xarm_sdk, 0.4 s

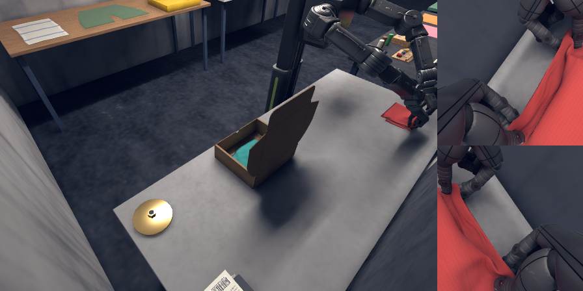R 627 -39 15, -1 0 -100, 96 27 -1, 1, tips 13 26 105, 20 40 105, 7 40 105, -8 33 52, -17 33 47. L 642 91 14, 0 0 -100, -88 47 0, 1, tips 12 -28 105, 20 -43 106, 5 -40 106, -8 -34 54, -18 -33 49. Base. Camera 488 -1367 796, -45 53 -71, 76 65 1
right.set_servo_cartesian([627.5, -39.2, 14.9, -179.7, 0.0, 106.0])
right.set_gripper_position(11)
right.move_thumb(13.3, 26.4, 104.7)
right.move_index(20.2, 39.6, 104.6)
right.move_middle(6.7, 40.5, 104.8)
right.move_ring(-8.2, 33.4, 52.3)
right.move_little(-17.4, 33.2, 47.2)
left.set_servo_cartesian([642.3, 90.9, 14.1, -179.9, -0.1, -117.9])
left.set_gripper_position(6)
left.move_thumb(12.0, -28.5, 105.1)
left.move_index(20.2, -42.8, 105.6)
left.move_middle(5.1, -40.5, 105.9)
left.move_ring(-8.3, -34.0, 54.4)
left.move_little(-17.9, -32.9, 49.1)
base.move(0.0, 0.0, 0.0)

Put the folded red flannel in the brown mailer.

right.set_servo_cartesian([624.6, -39.4, 21.0, -179.8, 0.0, 105.9])
right.set_gripper_position(0)
right.move_thumb(14.6, 44.1, 99.0)
right.move_index(17.4, 32.5, 101.1)
right.move_middle(4.7, 33.6, 100.9)
right.move_ring(-8.2, 33.4, 49.6)
right.move_little(-17.5, 33.3, 44.3)
left.set_servo_cartesian([638.1, 91.3, 20.4, -179.9, -0.1, -117.9])
left.move_thumb(14.3, -47.6, 98.2)
left.move_index(18.0, -35.5, 102.6)
left.move_middle(3.8, -31.7, 100.9)
left.move_ring(-8.3, -33.9, 50.9)
left.move_little(-17.3, -32.7, 45.7)
base.move(-0.1, -0.1, 0.0)
